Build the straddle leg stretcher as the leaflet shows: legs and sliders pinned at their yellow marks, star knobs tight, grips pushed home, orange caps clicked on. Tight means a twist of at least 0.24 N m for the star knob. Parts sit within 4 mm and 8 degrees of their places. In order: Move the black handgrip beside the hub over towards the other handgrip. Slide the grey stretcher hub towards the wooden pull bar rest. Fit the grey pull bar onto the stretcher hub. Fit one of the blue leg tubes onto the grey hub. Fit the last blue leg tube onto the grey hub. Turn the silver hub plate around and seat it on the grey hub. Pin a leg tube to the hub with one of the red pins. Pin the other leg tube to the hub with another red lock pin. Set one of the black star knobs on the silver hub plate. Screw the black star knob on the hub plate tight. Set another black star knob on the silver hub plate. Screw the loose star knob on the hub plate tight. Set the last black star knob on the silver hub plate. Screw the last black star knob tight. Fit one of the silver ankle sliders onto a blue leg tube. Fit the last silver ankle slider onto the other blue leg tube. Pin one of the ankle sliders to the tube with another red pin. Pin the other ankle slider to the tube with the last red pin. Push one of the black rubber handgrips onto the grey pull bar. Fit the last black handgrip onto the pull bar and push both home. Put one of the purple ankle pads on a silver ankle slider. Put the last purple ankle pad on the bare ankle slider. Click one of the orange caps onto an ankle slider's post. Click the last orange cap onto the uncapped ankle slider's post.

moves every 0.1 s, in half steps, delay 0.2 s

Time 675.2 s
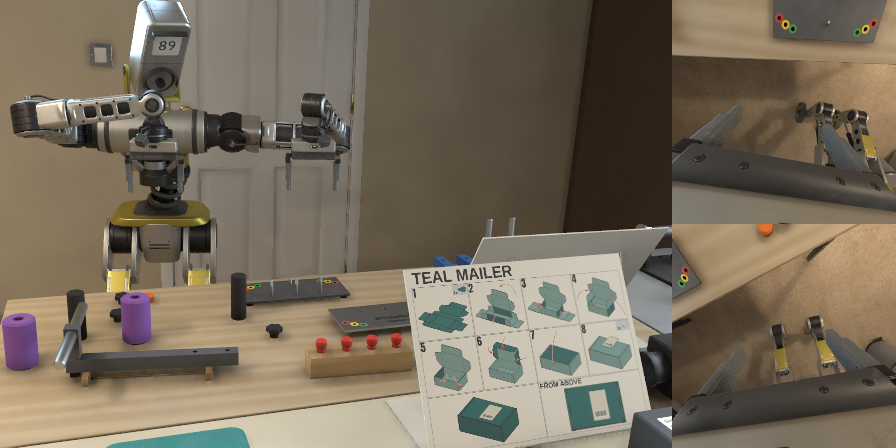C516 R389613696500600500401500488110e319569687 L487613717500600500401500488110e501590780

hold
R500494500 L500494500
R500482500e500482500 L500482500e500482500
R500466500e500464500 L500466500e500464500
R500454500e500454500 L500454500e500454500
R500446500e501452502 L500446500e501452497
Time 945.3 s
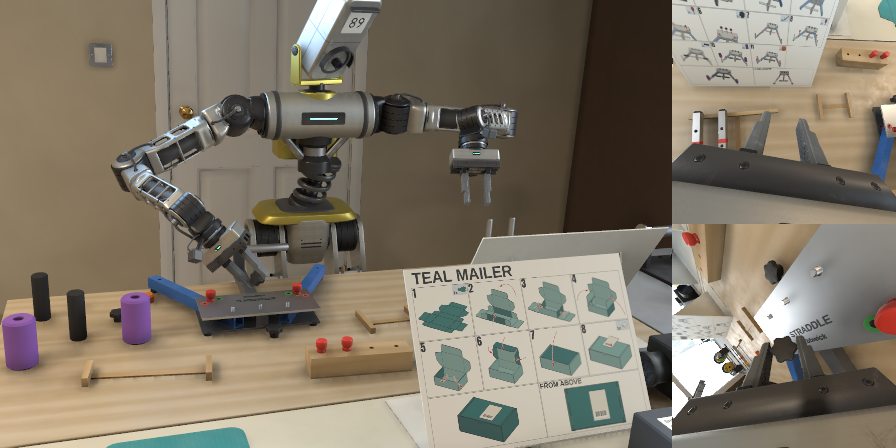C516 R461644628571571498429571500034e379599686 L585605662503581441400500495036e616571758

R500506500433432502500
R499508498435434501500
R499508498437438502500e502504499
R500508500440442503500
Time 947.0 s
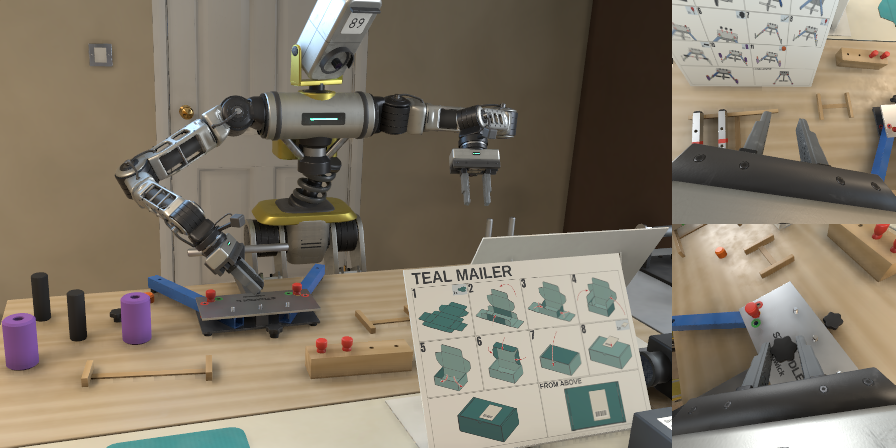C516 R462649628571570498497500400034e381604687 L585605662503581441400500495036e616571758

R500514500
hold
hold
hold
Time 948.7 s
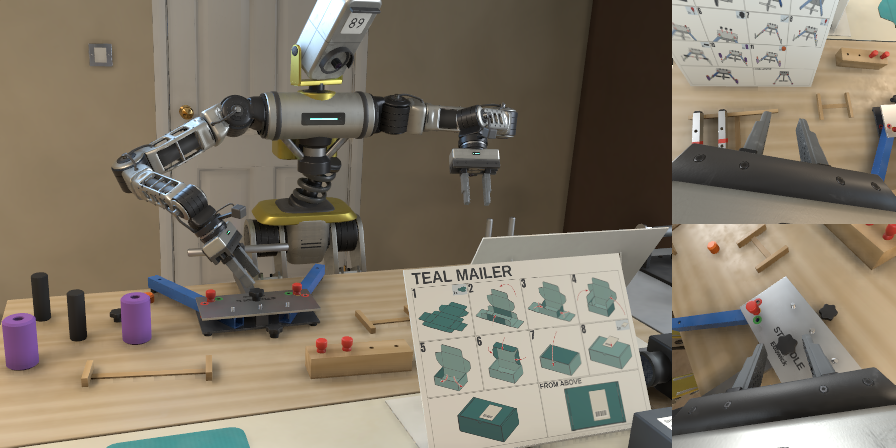C516 R459643628555584498486507401050e382598681 L585605662503581441400501495036e616571758

R506488499512540560500
R504488500507534549500
R503492501505524535500
R500496500503514521500
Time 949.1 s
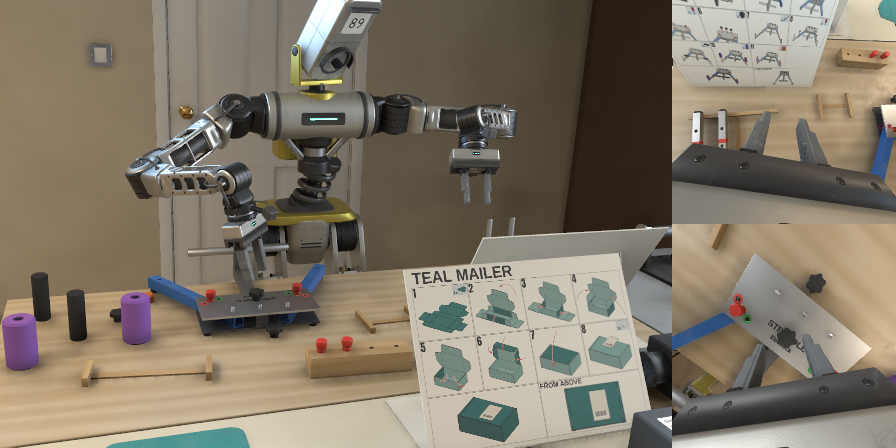C516 R460640628513599499455505411050e396599668 L585605662503581441400501495036e616571758

hold
hold
hold
hold
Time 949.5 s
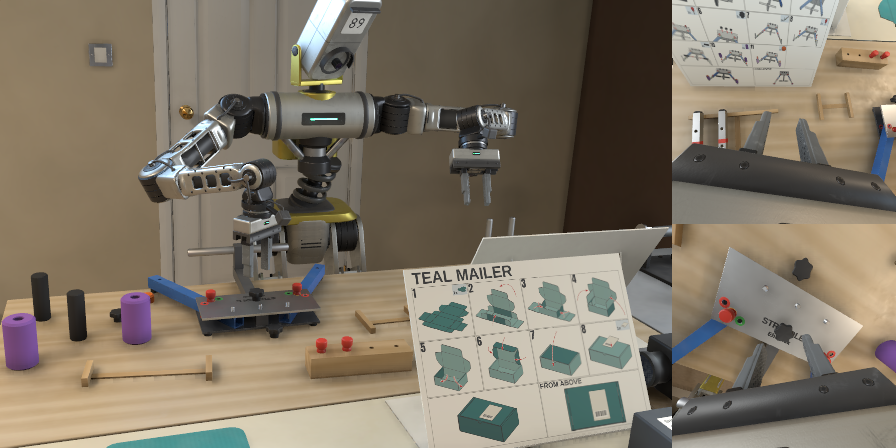C516 R460639628500600500447500415050e400599665 L585605662503581441400501495036e616571758

hold
R501508502
R501518502
R498532501
R497544499500498500500
R500550500
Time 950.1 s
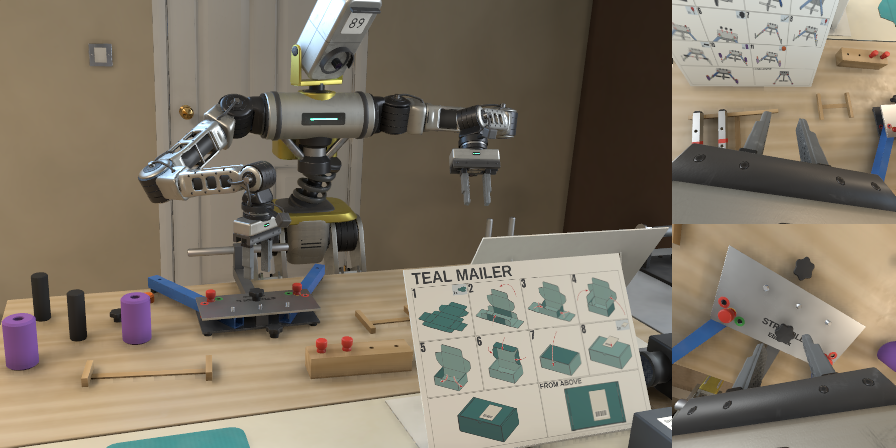C516 R460641628500600500447500415050e400599666 L585605662503581441400500495036e616571758

R500550500
R500538500
R500524500
R500510500
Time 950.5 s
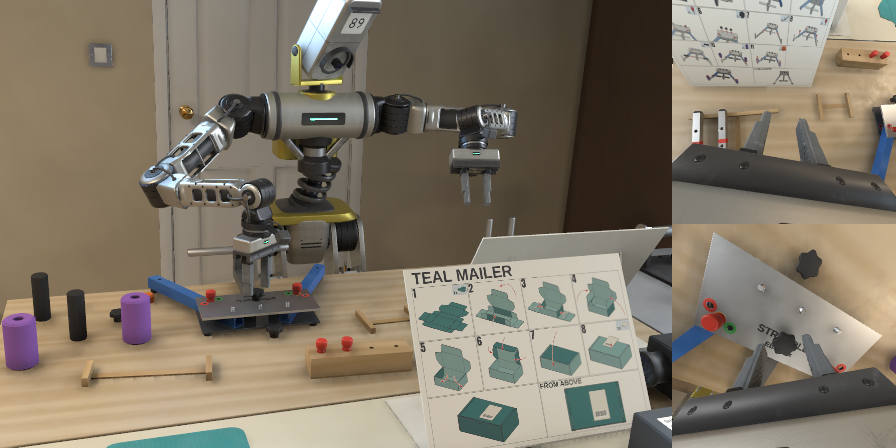C516 R460652628500600500448500415050e400603668 L585605662503581441400500495036e616571758

hold
hold
R500500500502500499460
R500500500502500499460
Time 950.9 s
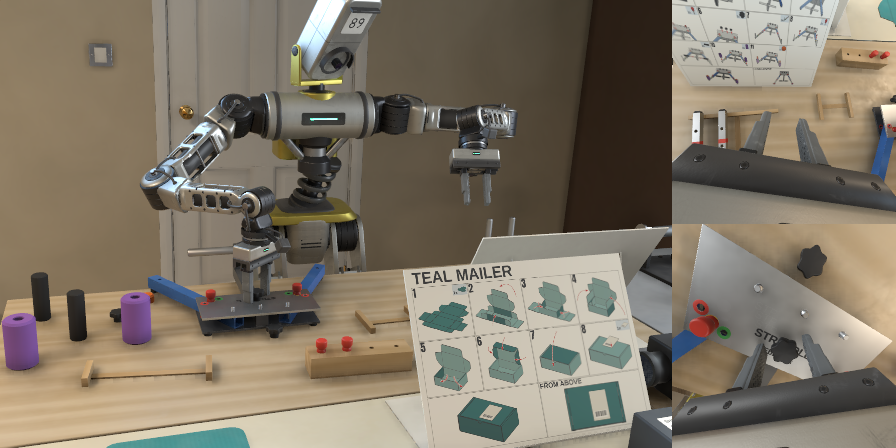C516 R460654628500600500448500415050e400604668 L585605662503581441400500495036e616571758

R500500500500500500460
R500500500498500501490
R500500500500500500490
R500500500500500500490
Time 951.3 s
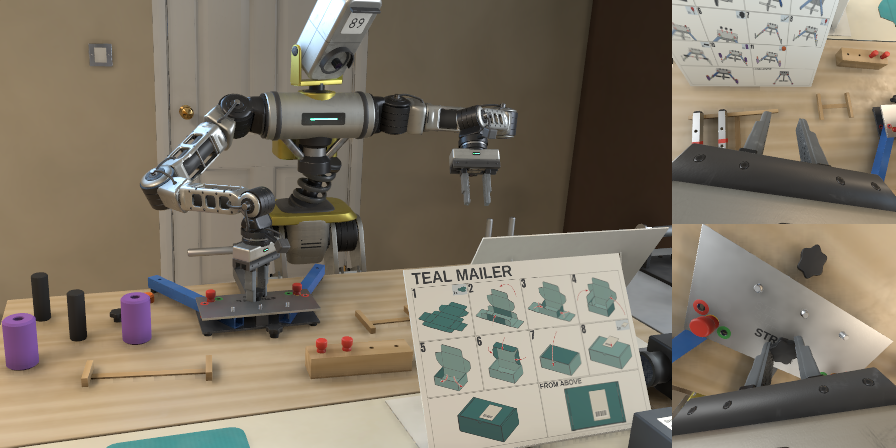C516 R460654628500600500448500415029e400604668 L585605662503581441400500495036e616571758

hold
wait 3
R500490500
R500478500500498500500
R500468500500488500500
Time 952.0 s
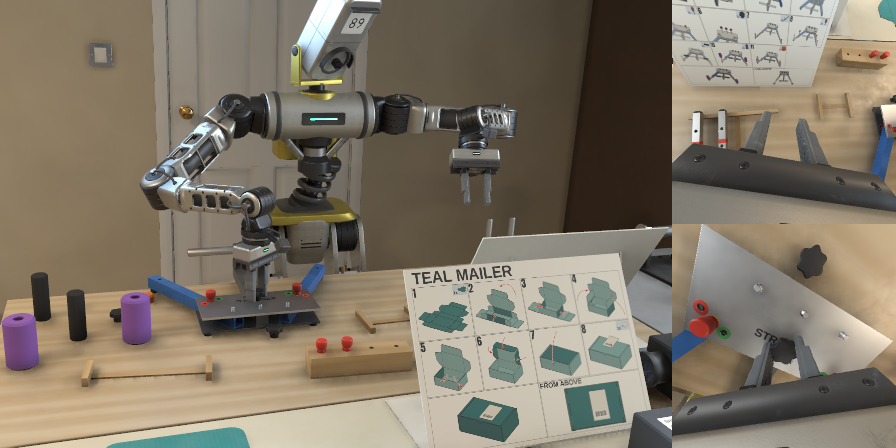C516 R460654628500600500448500415029e400603668 L585605662503581441400500495036e616571758

R499466498500476500500
R501474497500456500500
R500486496500438500500
R500490496500430500500
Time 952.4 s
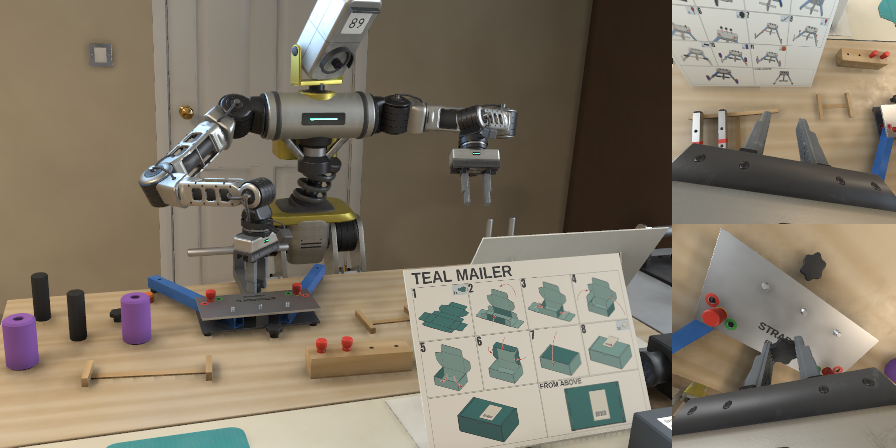C516 R460648628500600500460500409029e400601667 L585605662503581441400500495036e616571758

R500492496500430500500
R501492493500430500500
R501492493500428500500
R501492493500428500500
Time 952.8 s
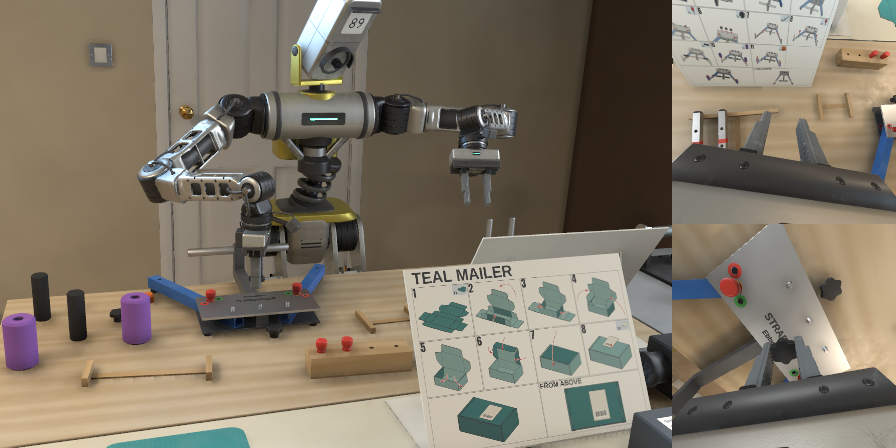C516 R460646627500600500510500401029e400598665 L585605662503581441400500495036e616571758

R501494493500430500500
R501492493500430500500
R501492493500428500500
R501494493500428500500
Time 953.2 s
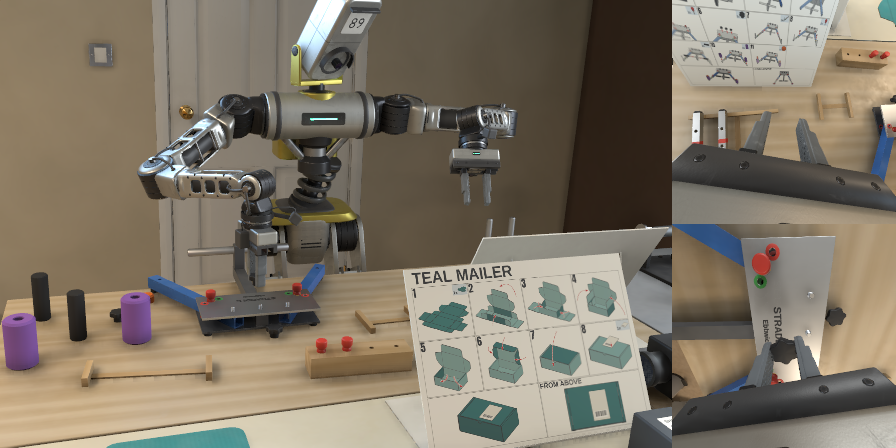C516 R460644625500600500559500419029e400596664 L585605662503581441400501495036e616571758

R500494491498430501500
R500494491498430501500
R500494491500428500500
R501494493500428500500e501484493
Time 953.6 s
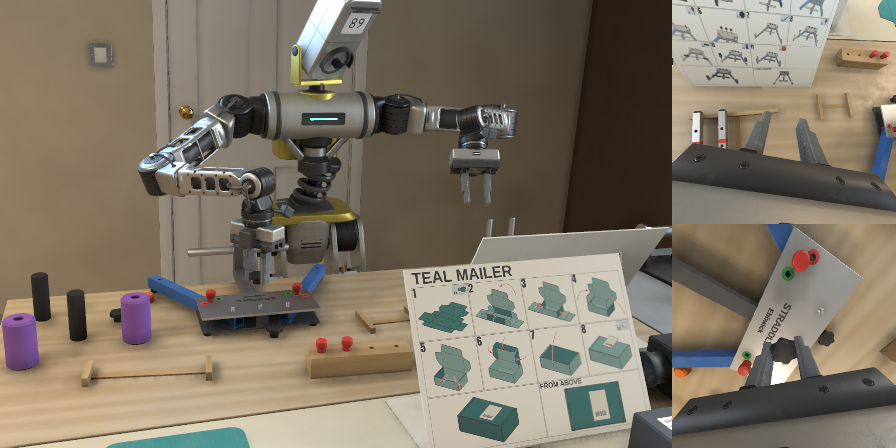C516 R461643623500600500592500461029e401594663 L585605662503581441400501495036e616571758

R503494492500428500500
R502494490500430500500
R502500490500432500500
R501512493500442500500
